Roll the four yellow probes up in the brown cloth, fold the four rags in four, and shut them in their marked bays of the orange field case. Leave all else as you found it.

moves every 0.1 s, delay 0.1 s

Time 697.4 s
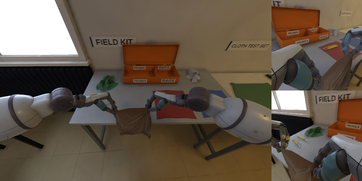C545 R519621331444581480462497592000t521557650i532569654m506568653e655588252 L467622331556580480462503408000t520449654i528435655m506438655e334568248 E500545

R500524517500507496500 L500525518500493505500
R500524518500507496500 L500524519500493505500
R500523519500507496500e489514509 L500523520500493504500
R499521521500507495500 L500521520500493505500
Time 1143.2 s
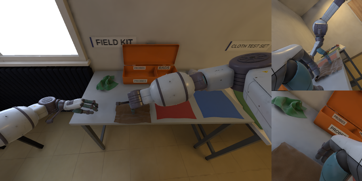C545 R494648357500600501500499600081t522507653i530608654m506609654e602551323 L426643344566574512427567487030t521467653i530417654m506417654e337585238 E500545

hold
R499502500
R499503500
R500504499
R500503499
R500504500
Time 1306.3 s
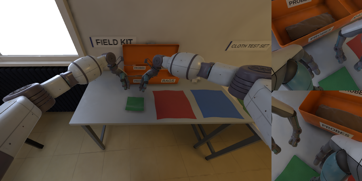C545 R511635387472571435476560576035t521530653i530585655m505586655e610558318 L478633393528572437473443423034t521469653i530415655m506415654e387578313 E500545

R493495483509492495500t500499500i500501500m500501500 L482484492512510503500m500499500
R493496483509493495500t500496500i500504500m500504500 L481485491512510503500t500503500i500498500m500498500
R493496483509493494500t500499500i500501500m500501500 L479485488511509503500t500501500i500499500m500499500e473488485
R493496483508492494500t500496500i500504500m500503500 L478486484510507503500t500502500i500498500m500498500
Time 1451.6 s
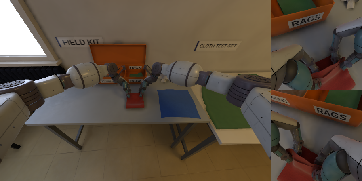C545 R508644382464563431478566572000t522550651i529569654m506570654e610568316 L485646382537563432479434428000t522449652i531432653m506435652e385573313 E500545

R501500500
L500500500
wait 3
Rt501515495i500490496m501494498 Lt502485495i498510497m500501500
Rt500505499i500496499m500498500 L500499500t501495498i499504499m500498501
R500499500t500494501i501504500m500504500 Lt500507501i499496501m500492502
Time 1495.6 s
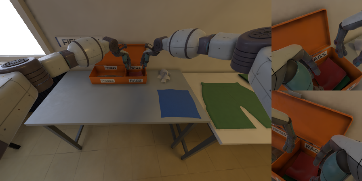C545 R515612439471595487481508598031t521533653i530583654m506584654e597533326 L483613438529595487482492402031t521468653i530416655m506416655e398556324 E500545

R516501492500492498500t500499500i500501500m500501500 L512501476500507503500t500501500i500499500m500499500
R520500490500489497500t500499500 L515501470499509504500i500499500m500499500e492495497
R523501488499488497500t500499500i500501500m500502500 L518502465499510505500t500502500i500499500m500499500e493494497
R525500488499487496500t500499500m500501500 L519502464499511505500i500499500m500499500e493495497
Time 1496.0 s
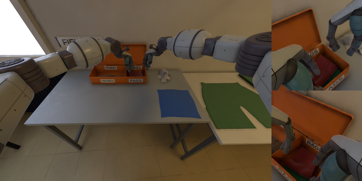C545 R522612435477596484469508595033t521531653i530584654m506585655e602535324 L488613428523596484473491404033t521469653i530415655m506415655e395555323 E500545

R525501488500487496500t500499500i500501500m500501500 L519502463499512505500i500498500m500498500e494497497
R525501488500486496500t500499500 L518503463498512504500m500499500e496497498
R525500488500486496500t500498500i500501500m500501500 L519501463498511504500t501502500m500498500
R525500488499487496500 L519502463498511505500i500499500m500499500
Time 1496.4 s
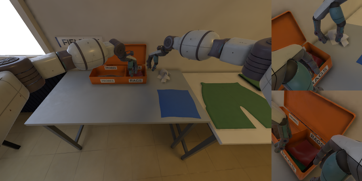C545 R532612430485597481452510587035t521530653i530586654m506586655e608538321 L495614413514597481459488410037t521470653i530413655m506413655e392554321 E500545

R525503487499487496500i500502500m500501500 L519503463499511505500i500499500m500499500
R524501488499487496500e510501494 L520503464499511505500m500499500
R524501488500487496500t500499500m500501500e509500495 L520504465499510504500t500501500i500499500e504495504
R524500488500486496500e509500495 L523507467499508504500m500499500
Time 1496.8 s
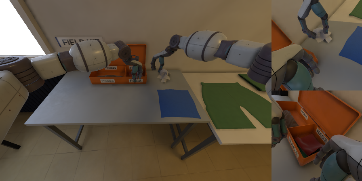C545 R543613425495597478437514576038t521529653i530587654m506587655e613539318 L503616398504598479447484417039t522472653i530412655m506412655e392553321 E500545

R524501487499486496500t500498500i500501500m500502500 L525509470499505503500t500502500i500499500m500499500
R521504486500487496500 L527513470499504503500i500499500
R517509485500487496500i500501500 L527514471500504503500i500498500m500499500
R513513484501487497500i500501500m500501500 L527513472500504502500i500499500
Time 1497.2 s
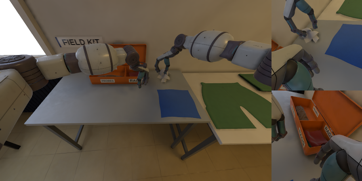C545 R553614419505598479423517561041t521527653i530588654m506589655e618540315 L514620383497598478441481422042t521474653i530411655m506411655e397553324 E500545

R509516482501486497500t501498500i500502500m500501500 L528513472500504502500t500501500i500499500m500498500
R508519481502486497500m500501500 L527513472500504503500m500499500e517502507
R507519481502487497500m500501500e509504493 L527513472501504503500t500502500i500499500m500499500e519501507
R506519481502487497500t500499500i500501500m500502500 L527512472501504503500e519503507
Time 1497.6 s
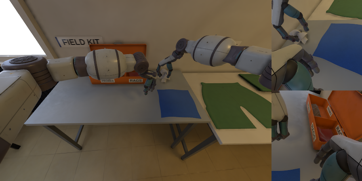C545 R557620412512598484414519548044t522526653i530590654m505590655e622543312 L524625373493598479438479425044t521474653i530410655m506409655e402554326 E500545

R506519481502487497500t500498500i500501500 L527513471500503502500i500498500m500499500e521505507
R507521480501487497500i500502500 L527514471500503502500i500499500
R507519481502487497500m500501500 L528512472501504502500t500501501i500499500m500498500
R506520481502487497500t500499500m500501500 L528513471501504503500
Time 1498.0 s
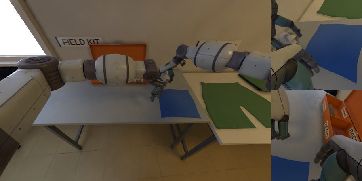C545 R560628405519598489408521532047t521524653i530592655m505592655e626545309 L535630362488597481435478427047t521476653i530408655m506408655e410556328 E500545

R506522482502487497500t500499500i500501500m500501500 L526515471501504503500t500501500i500499500
R504525486501490498500t500499500e503507497 L525518474500503502500
R504527491500494499500 L520523479500503502500e523510503
R502526496500497499500 L512527488e516511501
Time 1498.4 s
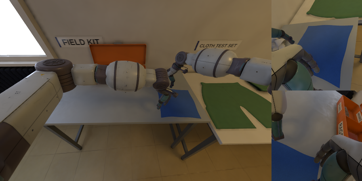C545 R562638399523597495404524517049t521523653i530593655m505593655e628548307 L545637351484597482432476430049t521477653i530407655m506407655e420560331 E500545

R501523499 L505527495
R499518499 L500523499
R499510500 L499515500
R500504500 L500507500
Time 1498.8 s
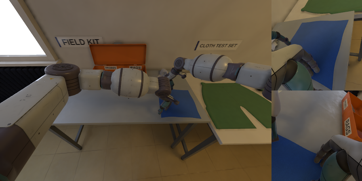C545 R563646398524597496404525516049t521523653i530593655m505593655e627552307 L547647348483597482432475431049t521477653i530407655m506407655e425565330 E500545

hold
R500501500
hold
hold
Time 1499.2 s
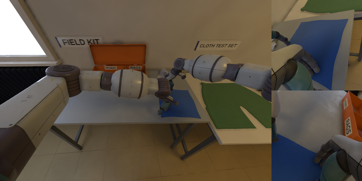C545 R563647398524597496404525516049t521523653i530593655m505593655e627553307 L547648348483597482432475431049t521477653i530407655m506407655e425566330 E500545

hold
hold
R500501500 L500501500
R500502500 L500502500
R500503500 L500503500
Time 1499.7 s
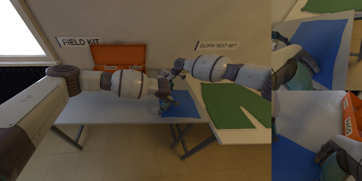C545 R563648398524597496404525516049t521523653i530593655m505593655e627553307 L547649349483597482432475431049t521477653i530407655m506407655e425566330 E500545

R500503500 L500503500
R500503500
R500503500 L500503500
hold
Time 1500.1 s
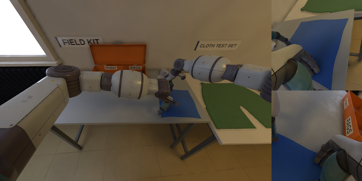C545 R563649398524597496404524516049t521523653i530593654m505593655e627554308 L547649349483597482432476431049t521477653i530408655m506407655e425567330 E500545

Ri499501500m500501500 L499502500i500499500
L499502500m500499500
R501503500m501502500 Li500498500
hold
Ri500502501 Li499498500
hold
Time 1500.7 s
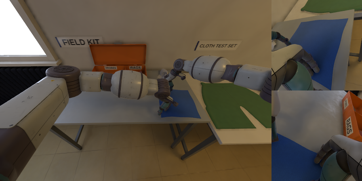C545 R563649398524597496404524516049t521523653i530592654m506593654e627554308 L547649349483597483432476431049t521477653i530407654m506407655e425567330 E500545

hold
R499503500 L498502501i500499501
R496503500i500503500 L496502501
R492503500m499501500 L491503501
R487503500 L486503500
R482503500i500505501 L481503500500499501500i500498500
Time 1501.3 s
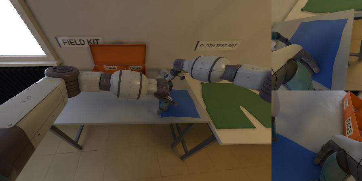C545 R561649398524597496404524516048t521523653i530591654m506593654e626554308 L546649349483597483431476431049t521477653i529407655m506407655e423567330 E500545

R478503500m500501501 L478503500
R476503500i500506501 L476503500
R475503499 L475503500
R475503499 L475503500499499501500i501499500
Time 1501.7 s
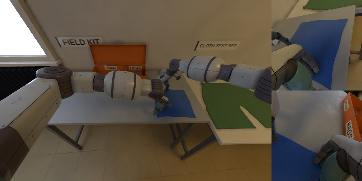C545 R553649398524597496404524516048t521523653i530591655m506593654e623555311 L538649349484597483432477431050t521477653i530406655m506407655e416567328 E500545

R475503499i501506500 L475502499
R475503498500499500500 L475502499
R475503498i500506500 L476502498
R475503498i500505501 L476502498
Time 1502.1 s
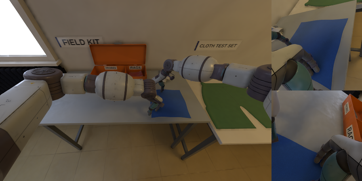C545 R543649398524597496404524515049t521523653i530593654m506593655e619555313 L529649348484597483432476430050t521477653i530406654m506406655e407567325 E500545

R475503498i500505501 L475502497i499499501
R476503497 L475502497
R476503497500499499500 L475503497499499501500i499500500
R475503497i500504501 L476503497
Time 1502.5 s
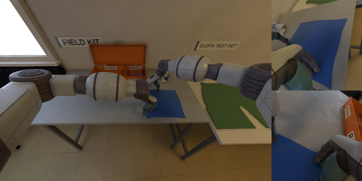C545 R534649397524597496404524515050t521523653i530594655m506593655e615556316 L519649347483597483433476430050t521477653i530406655m506406655e398566322 E500545

R475503497 L476503497
R475504496 L476502496
R475504495 L476502496
R476503495 L476503496
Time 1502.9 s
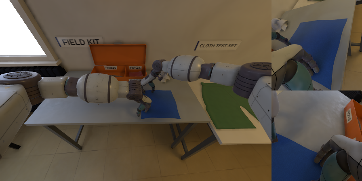C545 R524648396524597496404524514050t521523653i530593655m506594655e610557319 L510649346483597483433476430050t521477653i529407655m506406655e389566318 E500545

R476503495500499500500i500505500m500500499 L475503496500499501500
R475504495 L475502495
R476503494 L476502494i501499501
R475503494 L476503494
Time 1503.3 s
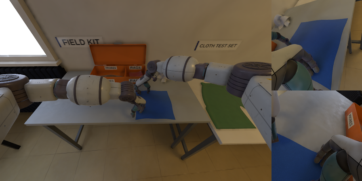C545 R513649393524597496404524514049t521523653i530593654m506594654e604558322 L499649344483597483434476429050t521477653i529407655m506406655e378565311 E500545

R476503494 L476503493
R476503494 L476503493
R476503493500499500500 L476503493499499501500
R476503493m500500501 L476503493i499500500
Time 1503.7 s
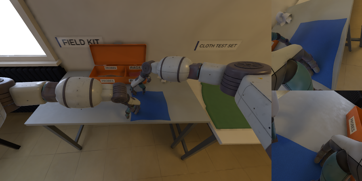C545 R504649391524597496404524514050t521523653i530593654m506594654e600558323 L491649342483597483434476429050t521477653i530407655m506406655e372565307 E500545

R476503493 L476503493i499500499
R476503492i501505501 L477502492
R477503491500499499500 L477502491499499500500
R477503490 L477502490
